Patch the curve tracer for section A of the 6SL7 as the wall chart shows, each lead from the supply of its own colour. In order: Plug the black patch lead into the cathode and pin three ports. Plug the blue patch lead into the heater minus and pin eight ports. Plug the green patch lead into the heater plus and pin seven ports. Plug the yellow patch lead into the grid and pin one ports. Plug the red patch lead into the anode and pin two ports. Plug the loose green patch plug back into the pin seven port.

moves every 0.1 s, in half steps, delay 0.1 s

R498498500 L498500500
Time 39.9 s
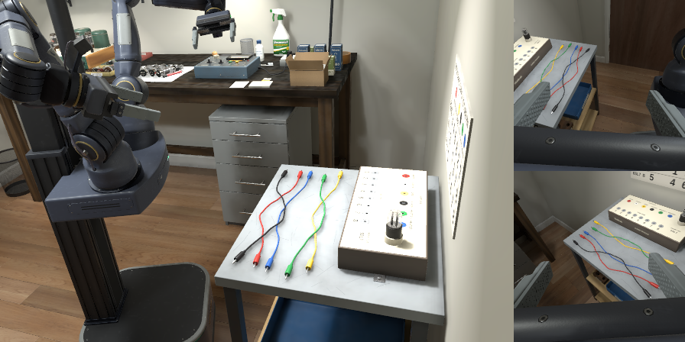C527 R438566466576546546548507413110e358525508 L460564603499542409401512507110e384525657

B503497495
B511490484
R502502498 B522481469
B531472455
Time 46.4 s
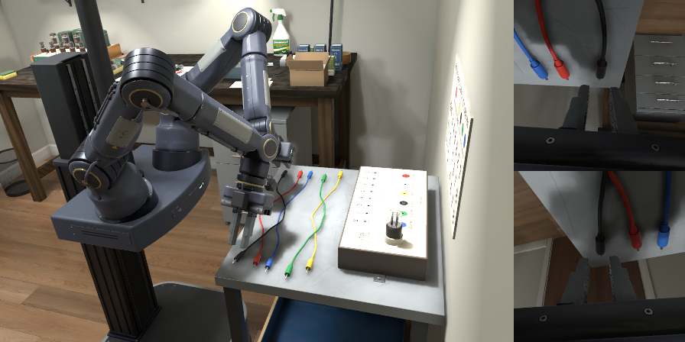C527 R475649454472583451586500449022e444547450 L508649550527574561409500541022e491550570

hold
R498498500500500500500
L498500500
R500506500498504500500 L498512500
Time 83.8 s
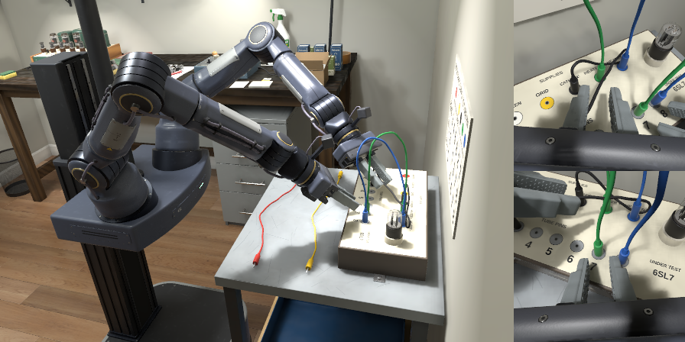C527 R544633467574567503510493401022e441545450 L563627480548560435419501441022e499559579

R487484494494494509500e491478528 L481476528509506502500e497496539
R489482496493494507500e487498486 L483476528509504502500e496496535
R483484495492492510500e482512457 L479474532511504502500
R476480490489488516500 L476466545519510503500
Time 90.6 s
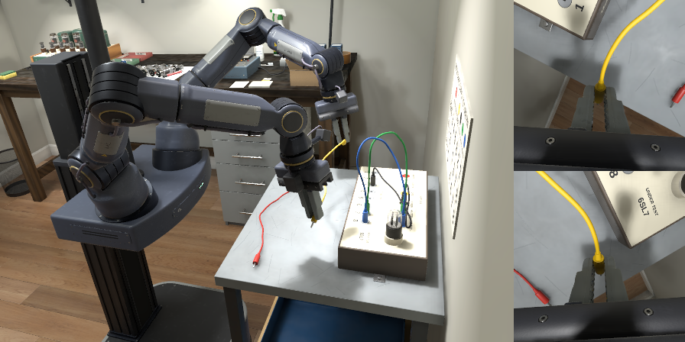C527 R521629450524597497571480432011e434550437 L552629542518597488402518495011e492555607

R538482552522514476500 L488482488467488496500
R545486557522514476500 L483484485467486496500
R550490562524514477500 L478490482469486496500
R553492566524514475500 L476494478469488496500
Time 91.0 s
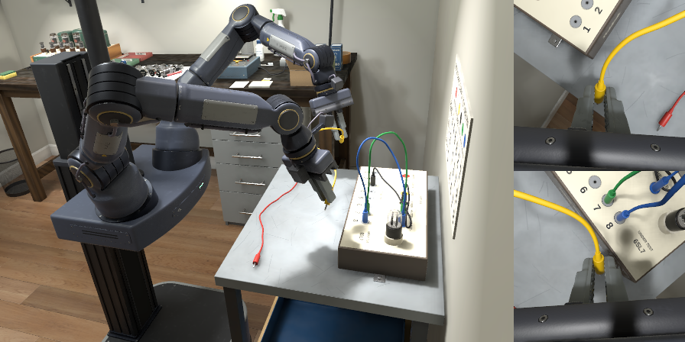C527 R530626462541591509559481422011e433549436 L549626539524591466404517480011e487553616

R551494568522514474500 L477498476467488496500
R549498568522514476500 L481498475467486496500
R545498571524514475500 L483498475467486496500
R540498566524514475500 L485498474467488496500
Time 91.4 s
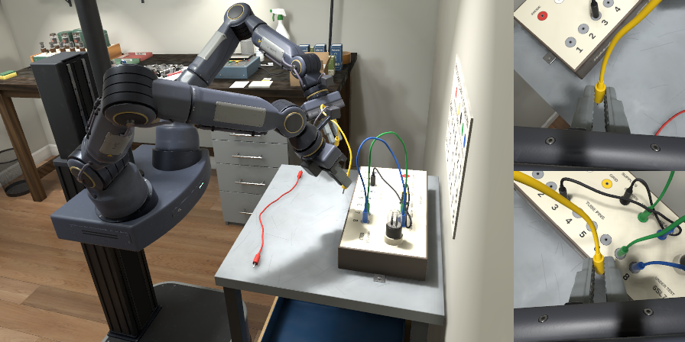C527 R544625479561577519546486412011e440551440 L544625533531578446407513464011e481553623

R536498563522514476500 L489498475469488496500
R533500559522514476500 L494498477469488496500
R533498549522514476500 L504498479469488496500
R535498538520514478500e532462630 L515498481471488497500
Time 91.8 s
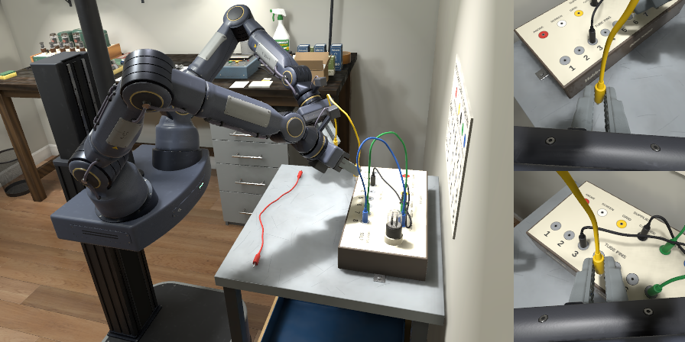C527 R551626490574563524535493407011e445548449 L543625528538564433411506455011e481554626

R554492527515510483500e539492601 L534500475477490498500
R575492513510508486500e547530544 L555500470483494497500
R585506499507504493500e553564480 L573504464491496498500
R585514485e553594431 L579512467
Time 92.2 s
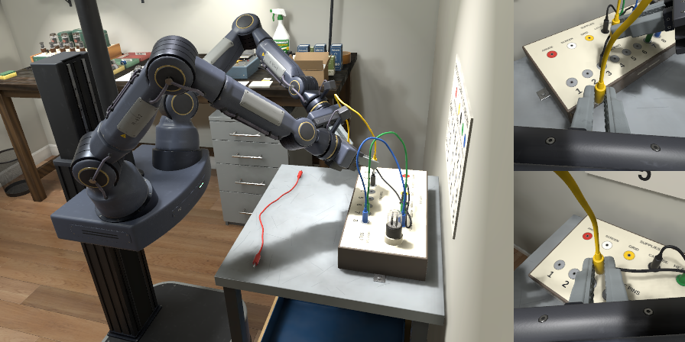C527 R565625495582552525529500404011e453546468 L553626522543553427414499449011e487561626

R572518471e542602419 L570520471
R553524466e531594435 L553526480
R528528473e519568462 L530526488
R511528480e511542482 L513526496
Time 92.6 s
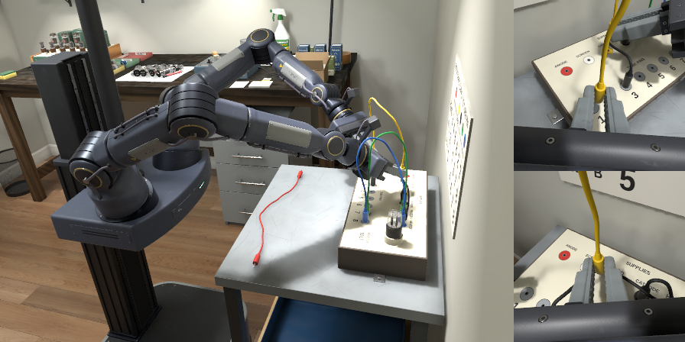C527 R579630490582551525529500404011e462566454 L567631517544552427414500449011e497573620

R502518489500502498500e506524491 L504518497
R499506496e503510495
Re502504500
R496500501 L498498500
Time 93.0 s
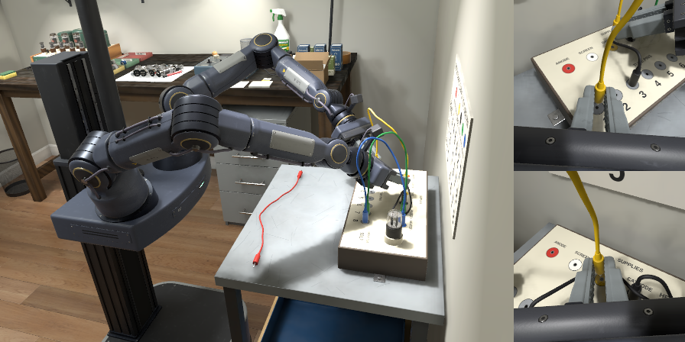C527 R580634487583551524528500404011e463571451 L569634516544552427414500448011e499576619

hold
L498498500
hold
hold
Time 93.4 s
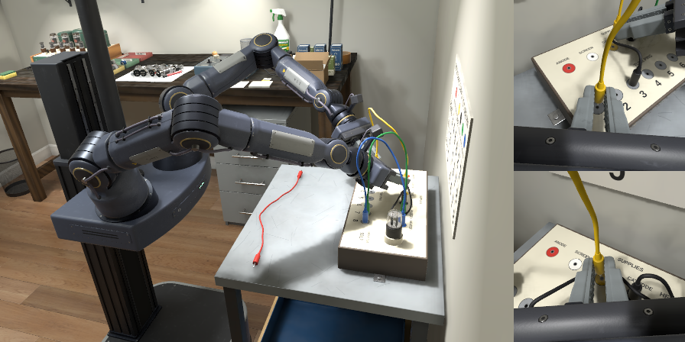C527 R580634487583551524528500404011e463571451 L569634516544552427414500448011e499577619

hold
R498504498 L496502501498500500500
R498512498 L496506501496500499500
R498518500 L498512500
R498518500 L498518500
R498512498 L498512500
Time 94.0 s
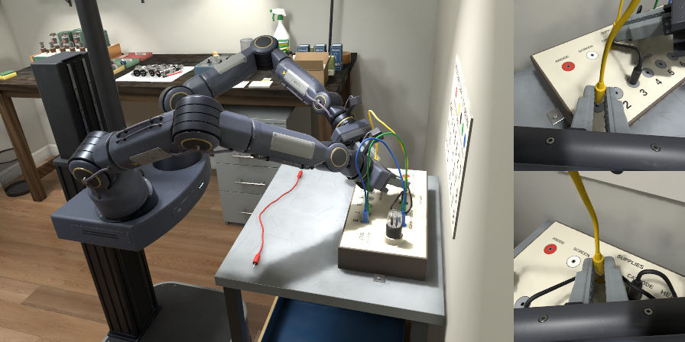C527 R580637487583550524528500404011e464572452 L569636516544550426414499449011e500580620

hold
hold
R498504500
R498506500
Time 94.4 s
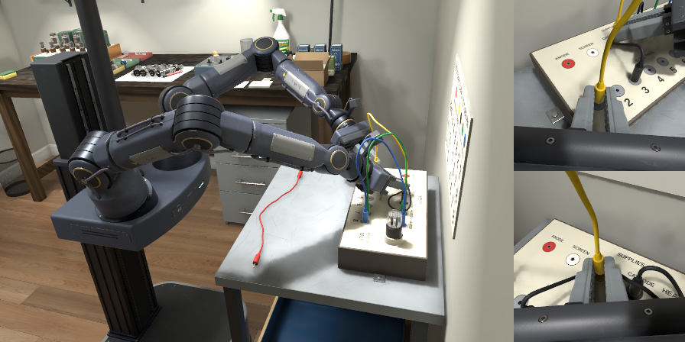C527 R580637487583550524528500404011e464572452 L569637517544550426414500448011e500580620

R498512500 L498510498500500500500
R498520500500500500500 L498518498
R498524500 L498526498
R496528501 L498526498
